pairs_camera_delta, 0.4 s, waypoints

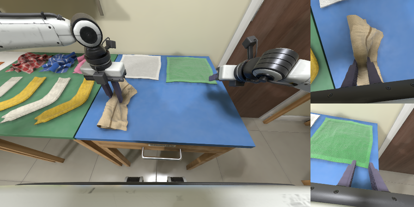R 298 -122 515, 4 -11 99, 100 3 -3, 39. L -170 -20 465, 0 62 78, 100 5 -4, 24. Base. Head 0 52. Camera 1182, 0 -62 -78

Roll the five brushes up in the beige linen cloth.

R: position x=+0 y=+0 z=+0 | L: position x=-32 y=-7 z=-6 rotation rx=+0.0 ry=-1.4 rz=+1.2 grip=-5 | base forward=+0 left=+0 turn_left=+0.0 | head pan=+0.1 tilt=+0.0
